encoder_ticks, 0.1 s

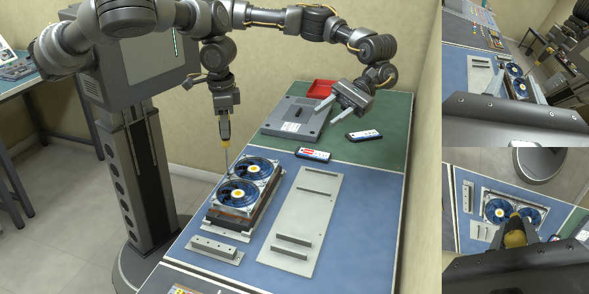R joints 115 1 -106 113 -66 17 154, 413 -12 225, 1 0 -100, -74 67 -1, 33. L joints 83 36 -91 58 -60 70 -139, 595 191 236, -24 -93 -27, -95 16 28, 46. Torso joints 756. Base. Camera 1023 -608 717, -61 58 -54, 72 69 -7
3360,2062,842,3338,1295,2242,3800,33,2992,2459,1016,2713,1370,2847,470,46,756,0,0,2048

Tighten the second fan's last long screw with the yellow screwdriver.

3359,2061,842,3340,1295,2239,3801,0,2993,2458,1015,2711,1370,2848,469,46,756,0,0,2048
